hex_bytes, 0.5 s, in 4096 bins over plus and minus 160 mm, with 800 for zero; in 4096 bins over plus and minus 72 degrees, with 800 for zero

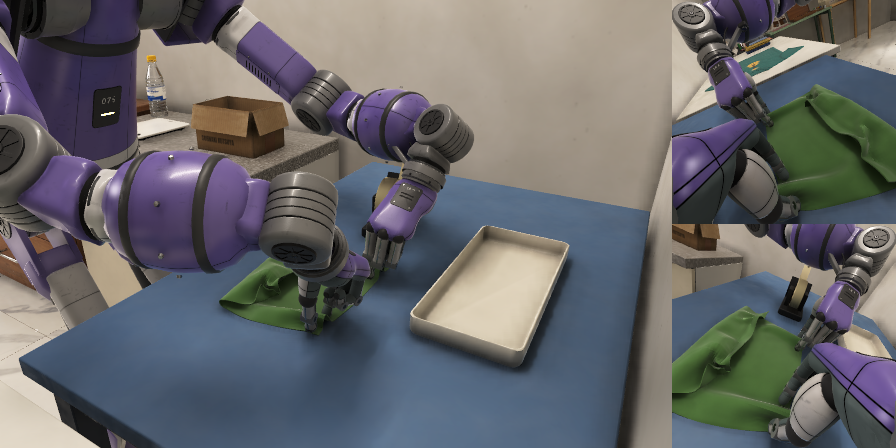R -20 381 552, -17 98 12, 56 0 83, 10, tips 15 29 124, 15 63 126, 6 43 74, -10 40 66. L 61 381 681, -18 98 10, 50 0 87, 12, tips 15 -27 124, 15 -64 126, 7 -44 75, -10 -40 66. Base. Camera 396, 0 42 91, 100 0 0

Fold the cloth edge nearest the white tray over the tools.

80E838802800800800FFF7F98558028017AC8038008008008008008008047CF7FE800800800FFF8037BE80280B86C805800800800800800800800800800
